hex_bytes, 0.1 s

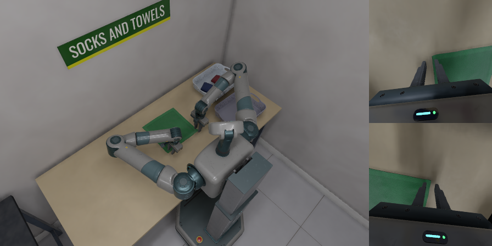R 114 1443 969, -4 100 3, 69 4 -72, 28. L -72 1444 789, -13 98 12, -68 -18 71, 28. Base. Camera 1487, 1 82 58, 100 -1 0

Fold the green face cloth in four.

8017E477F800800800C877FD8207808597EC7FEC79800800800
